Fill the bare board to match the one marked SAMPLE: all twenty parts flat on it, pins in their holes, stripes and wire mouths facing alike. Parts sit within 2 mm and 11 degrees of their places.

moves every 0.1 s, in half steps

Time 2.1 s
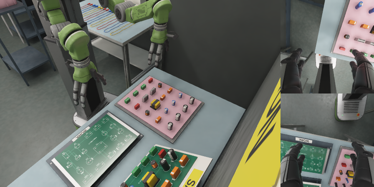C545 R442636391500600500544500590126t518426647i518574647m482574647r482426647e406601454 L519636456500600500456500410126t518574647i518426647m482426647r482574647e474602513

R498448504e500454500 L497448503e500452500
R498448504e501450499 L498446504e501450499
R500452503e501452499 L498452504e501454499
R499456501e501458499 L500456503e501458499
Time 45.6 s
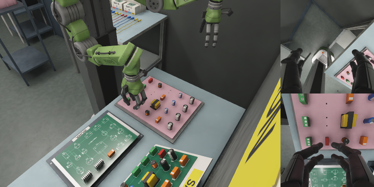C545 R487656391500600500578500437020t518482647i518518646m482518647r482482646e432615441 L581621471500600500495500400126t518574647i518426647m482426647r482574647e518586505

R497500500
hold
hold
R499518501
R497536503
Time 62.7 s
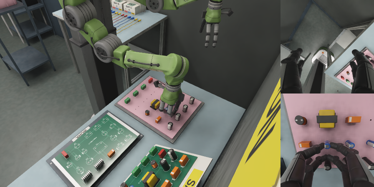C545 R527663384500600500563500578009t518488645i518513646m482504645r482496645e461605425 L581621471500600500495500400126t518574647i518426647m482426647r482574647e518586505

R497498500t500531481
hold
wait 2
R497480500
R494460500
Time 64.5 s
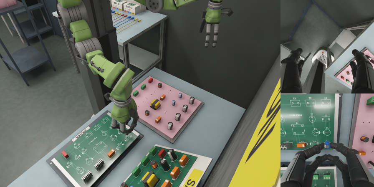C545 R479650353501600500563499578009t518488645i518513646m482504645r482496645e442605419 L581621470500600500495500400126t518574647i518426647m482426647r482574647e518586505

R410498445
R410498445
R410498445
R410500445e478480468 Le501502499
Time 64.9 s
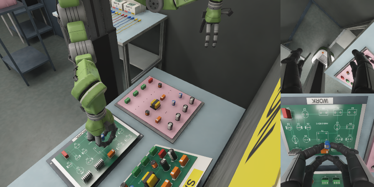C545 R459650340501600500563499578009t518488645i518513646m482504645r482496645e437603413 L581621470500600500495500400126t518574647i518426647m482426647r482574647e518586505

R411498443
R413498445
R413502448
R415508448
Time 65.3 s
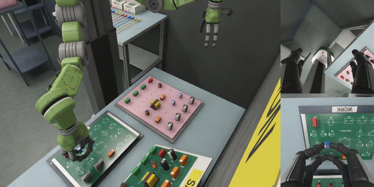C545 R440651328500600500563499578009t518488645i518513646m482504645r482496645e431599405 L581621470500600500495500400126t518574647i518426647m482426647r482574647e518586505

R429520457
R447532470
R472536485
R492530497
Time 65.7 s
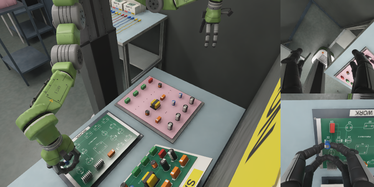C545 R430658322500600501563499578009t518489645i518513646m482504645r482496645e427597399 L581621470500600500495500400126t518574647i518426647m482426647r482574647e518586505

R501516504
hold
hold
R501498501
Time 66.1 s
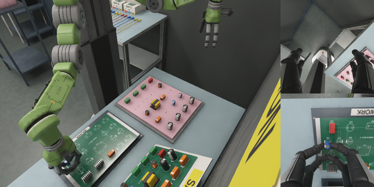C545 R431659322500600500563500578009t518489645i518513646m482504645r482496645e427598399 L581621470500600500495500400126t518574647i518426647m482426647r482574647e518586505

hold
R501502504500494500500
R503504509500490500500
R503506509500492500500
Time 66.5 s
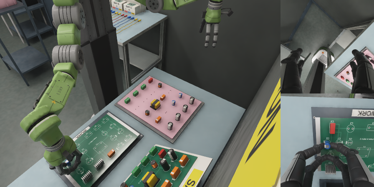C545 R431660322500600500560500580009t518489645i518513646m482504645r482496645e428599400 L581621470500600500495500400126t518574647i518426647m482426647r482574647e518586505

R503506506
R501508504
R500506503
R499504501
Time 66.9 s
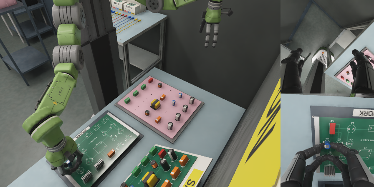C545 R431662323500600500559500581009t518488645i518513646m482504645r482496645e428599400 L581621470500600500495500400126t518574647i518426647m482426647r482574647e518586505

hold
hold
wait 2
R500500503
R500500506
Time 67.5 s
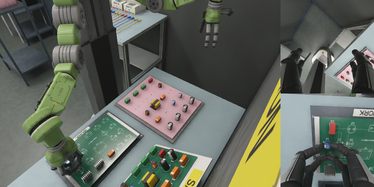C545 R431662323500600500559500581009t518489645i518513646m482504645r482496645e428599400 L581621470500600500495500400126t518574647i518426647m482426647r482574647e518586505

hold
hold
Rt500527485i500460473m500464473r500536473
Rt500512495i500481492m500483491r500517491
Rt500499500i500500501m500500501r500500501
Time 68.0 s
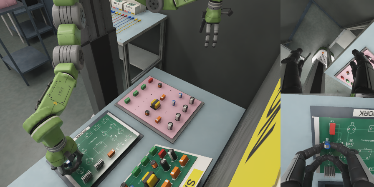C545 R431662323500600500559500581009t518488645i518513646m482505645r482495645e428599400 L581621470500600500495500400126t518574647i518426647m482426647r482574647e518586505

Rt500499500i500501500m500501500r500499500
Rt500499500i500502500m500501500r500499500
R500500503t500499500i500502500m500501499r500499499
Rt500497499i500504499m500504499r500496499
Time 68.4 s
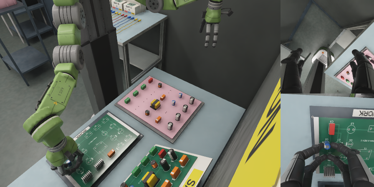C545 R431662323500600500559500581015t518485646i518516646m482507646r482493646e428599400 L581621470500600500495500400126t518574647i518426647m482426647r482574647e518586505

Rt500490500i500509500m500514500r500486500
Ri500507500m500514501r500486501
Rt500494501
Rt500500501m500506501
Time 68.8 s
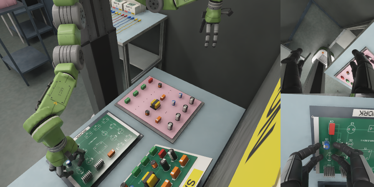C545 R431662323500600500559500581031t518476646i518523646m482520646r482480646e428599400 L581621470500600500495500400126t518574647i518426647m482426647r482574647e518586505

R500482503r500497500
R500464503
R515458510r500499500
R533464521500498500500
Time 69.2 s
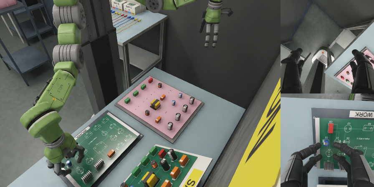C545 R432657324500600500559500581030t518477647i518523646m482522647r482477646e428599401 L581621470500600500495500400126t518574647i518426647m482426647r482574647e518586505

R558476536500496500500
R582486552500494500500
R594494560500492500500
R597496560501490499500
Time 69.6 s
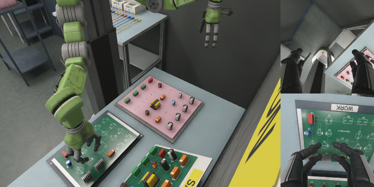C545 R449653333500600499556501583030t518477647i518523646m482522647r482477646e433601409 L581621470500600500495500400126t518574647i518426647m482426647r482574647e518586505

R597498560501488499500
R594500560501488499500
R594500560501488499500
R596498558501488499500
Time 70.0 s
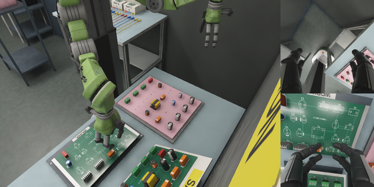C545 R469653346500600499548501588030t518477647i518523646m482522647r482477646e439603416 L581621470500600500495500400126t518574647i518426647m482426647r482574647e518586505

R597498560501488499500
R594500560501488499500
R594500560501488499500
R594498560501488499500
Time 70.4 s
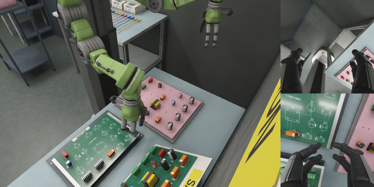C545 R491653359500600500540500592030t518477647i518523646m482522647r482477646e445604420 L581621470500600500495500400126t518574647i518426647m482426647r482574647e518586505

R594498560500490500500
R596498558499490499500
R596498558500488497500
R594498560501488499500
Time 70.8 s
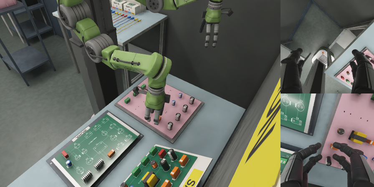C545 R512653371499600499532501595030t518477647i518523646m482522647r482477646e454602422 L581621470500600500495500400126t518574647i518426647m482426647r482574647e518586505

R594498560501488499500
R593498558500488497500
R594498560500488497500
R594498560500488497500
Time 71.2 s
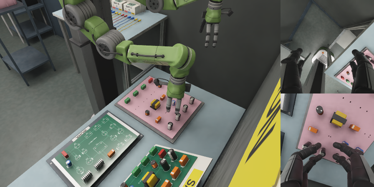C545 R533653384499600500523501597030t518477647i518523646m482522647r482477646e466599423 L581621470500600500495500400126t518574647i518426647m482426647r482574647e518586505

R594498557500490497500
R594498557500490497500
R583498551500492497500
R569498542
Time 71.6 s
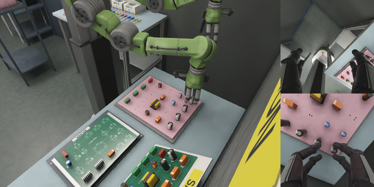C545 R553653396499600499516501599030t518477647i518523646m482522647r482477646e481591425 L581621471500600500495500400126t518574647i518426647m482426647r482574647e518586505

R546506528
R522512515
R506512503
R499504499
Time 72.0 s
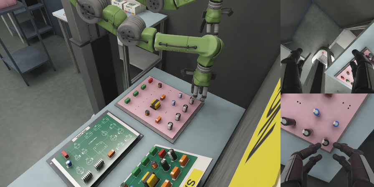C545 R560656401500600499516501599030t518477647i518523646m482522647r482477646e487586426 L581621471500600500495500400126t518574647i518426647m482426647r482574647e518586505

hold
hold
hold
hold
R496498498
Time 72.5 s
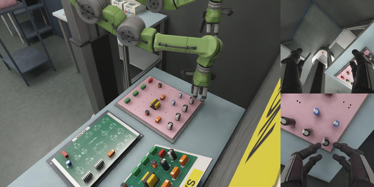C545 R560656401500600500516500599030t518477647i518523646m482522647r482477646e487587426 L581621471500600500495500400126t518574647i518426647m482426647r482574647e518586505

R494498497
hold
hold
hold
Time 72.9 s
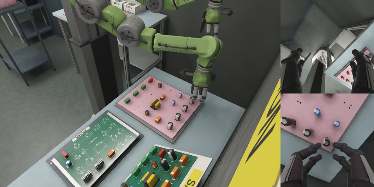C545 R560656400500600500516500599030t518477647i518523646m482522647r482477646e486587426 L581621471500600500495500400126t518574647i518426647m482426647r482574647e518586505

R497508497
R496520496
R496524498
R497520500
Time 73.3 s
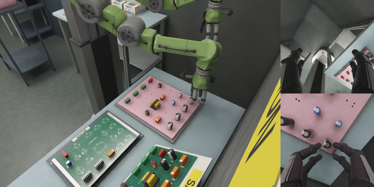C545 R560660400500600500516500599030t518477647i518523646m482522647r482477646e487587425 L581621471500600500495500400126t518574647i518426647m482426647r482574647e518586505

R496510501500498500500
hold
hold
R497498500
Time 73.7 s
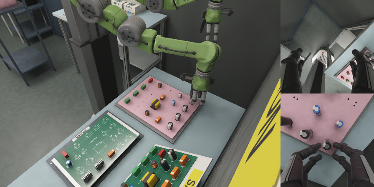C545 R560661400500600500515500599030t518477647i518523646m482522647r482477646e487587425 L581621471500600500495500400126t518574647i518426647m482426647r482574647e518586505

hold
Rt500503500i500498500m500497500r500502500
Rt500505500i500496500m500495500r500505500
Rt500505500i500496500m500495500
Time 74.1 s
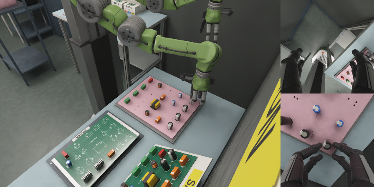C545 R560661400500600500515500599024t518481647i518521646m482520647r482480646e487586425 L581621471500600500495500400126t518574647i518426647m482426647r482574647e518586505

Rt500505500i500496500m500495500r500505500
Rt500505500i500496500m500495500r500505500
Rt500505500i500496500m500495500
Rt501500500i500501500m500495500r500505500
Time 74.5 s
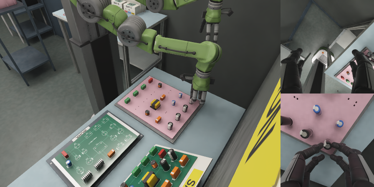C545 R560661400500600500515500599019t518485647i518519647m482514647r482485646e487586425 L581621471500600500495500400126t518574647i518426647m482426647r482574647e518586505

Rm500495500r500505500
Rt500499499m500495500r500505500
Ri500499500m500495500r500505500
Ri500499500m500495500r500505500
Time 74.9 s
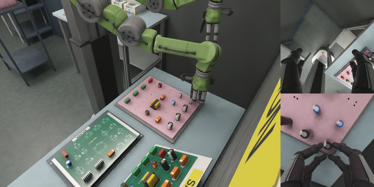C545 R560661400500600500515500599021t518483647i518520647m482509647r482491647e487586425 L581621471500600500495500400126t518574647i518426647m482426647r482574647e518586505

Rm500495500r500505500
Rt500501500i500498500m500499500r500501500
Rt500514494i500480492m500481490r500518490
Rt500527486i500463479m500465475r500534476
Rt500534479i500454468m500457463r500543464
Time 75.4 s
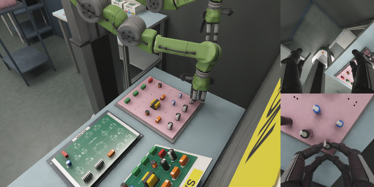C545 R560661400500600500515500599015t518486646i518517646m482504645r482495645e487586425 L581621471500600500495500400126t518574647i518426647m482426647r482574647e518586505

Ri500455469
Ri500455470m500459465r500541466
Rt500531481r500541467
hold
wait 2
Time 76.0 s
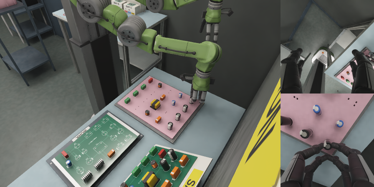C545 R560661400500600500515500599014t518487645i518517646m482504645r482495645e487586425 L581621471500600500495500400126t518574647i518426647m482426647r482574647e518586505

R497478500
R493458498
R478444488500498500500
R458446476500492500500
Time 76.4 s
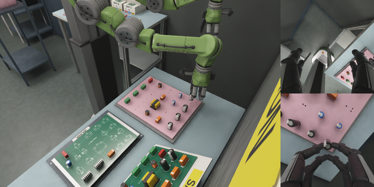C545 R557652398500600499514501599014t518487645i518517645m482504645r482495645e485588425 L581621471500600500495500400126t518574647i518426647m482426647r482574647e518586505

R436460461500482500500
R417478449501474501500
R408490443501468501500
R407496442501464501500
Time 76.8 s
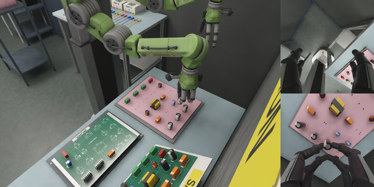C545 R540648387501600500494500600014t518487645i518517645m482504645r482495645e473594423 L581621471500600500495500400126t518574647i518426647m482426647r482574647e518586505

R406500443500462503500
R406500443500462503500
R407500445500462503500
R406500443499462501500
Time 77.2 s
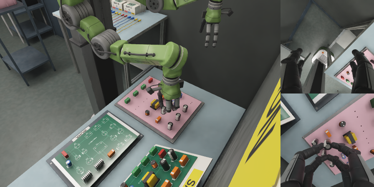C545 R520648375501600500466500594014t518487645i518517645m482504645r482495645e461598421 L581621471500600500495500400126t518574647i518426647m482426647r482574647e518586505

R404500445499462501500
R404500445500462503500
R406500443500462503500
R406500443500462500500
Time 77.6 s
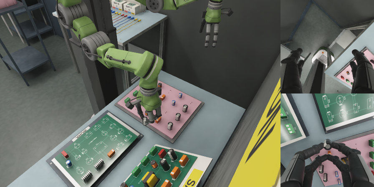C545 R500648363501600500441500581014t518487645i518517645m482504645r482495645e451599420 L581621470500600500495500400126t518574647i518426647m482426647r482574647e518586505

R406500443500462500500
R406500443499462501500
R404500445499462501500
R403498443499462501500
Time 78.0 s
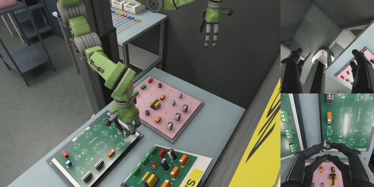C545 R480648350501600500421501561014t518487645i518517645m482504645r482495645e443598417 L581621470500600500495500400126t518574647i518426647m482426647r482574647e518586505

R403498443499462501500
R406498443499462501500
R406500443499462501500
R404498442499464501500
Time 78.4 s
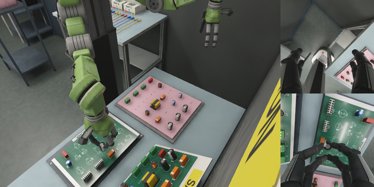C545 R459648337501600500407501536014t518487645i518517645m482504645r482495645e437595411 L581621470500600500495500400126t518574647i518426647m482426647r482574647e518586505

R404500442499466501500
R410506445499468501500
R424520454499478501500
R443532466499488501500
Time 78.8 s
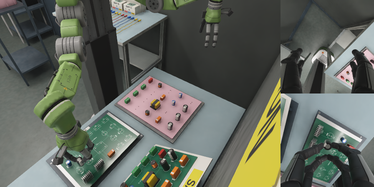C545 R441652325501600501401500517014t518487645i518517645m482504645r482495645e432592403 L581621470500600500495500400126t518574647i518426647m482426647r482574647e518586505

R469536482
R490532495
R501518501
R503504503
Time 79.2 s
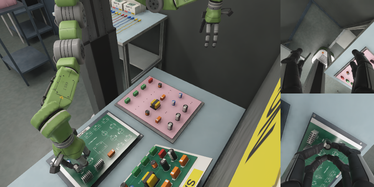C545 R439657323500600500401500516014t518487645i518517645m482504645r482495645e430593400 L581621470500600500495500400126t518574647i518426647m482426647r482574647e518586505

hold
hold
hold
hold
R501498504
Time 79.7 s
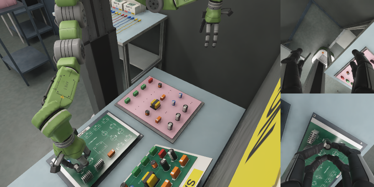C545 R439657324500600500401500516014t518487645i518517645m482504645r482495645e431593401 L581621470500600500495500400126t518574647i518426647m482426647r482574647e518586505

hold
hold
hold
R501498504500498500500
R501500504
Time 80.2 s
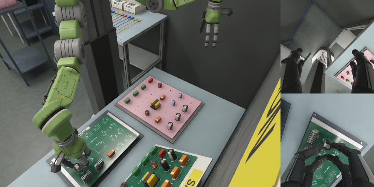C545 R439657324500600500401500516014t518487645i518517645m482504645r482495645e431593401 L581621470500600500495500400126t518574647i518426647m482426647r482574647e518586505

R501504504500498500500
R500506503
R500508503
R500508503
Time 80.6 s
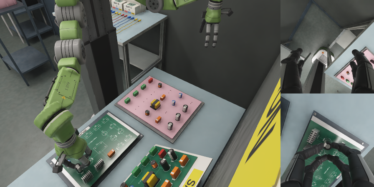C545 R439659324500600500401500515014t518487645i518517645m482504645r482495645e431594401 L581621470500600500495500400126t518574647i518426647m482426647r482574647e518586505

R499506501
hold
hold
hold
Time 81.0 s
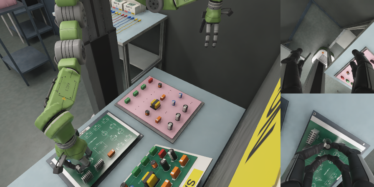C545 R439660324500600500401500515014t518487645i518517645m482504645r482495645e431594401 L581621470500600500495500400126t518574647i518426647m482426647r482574647e518586505

Rt500517492i499474488m500476485r500524486
R500498503t500501500i500499500m500499500r500501500
Rt500499500i500501500m500501500r500499500
Rt500499500i500501500m500501500r500499500
Rt500498499i500501499m500501499r500499499
Rt500498499i500502499m500502499r500498499
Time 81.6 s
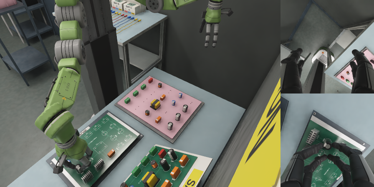C545 R439660324500600500401500515020t518483645i518520646m482507646r482492645e431594401 L581621470500600500495500400126t518574647i518426647m482426647r482574647e518586505

Rt500492500i500507500m500510500r500489500
Rt500492501i500507501m500514501r500487501
Rt500495501i500504501r500488501
Rt500500501i500500501m500508501r500493501
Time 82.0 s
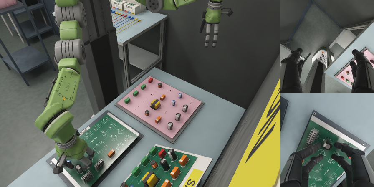C545 R439660324500600500401500515034t518476646i518526646m482520646r482480646e431594401 L581621470500600500495500400126t518574647i518426647m482426647r482574647e518586505

R500488503i500497500
R500472503i500496500
R510466510499502499500
R529472525500508500500
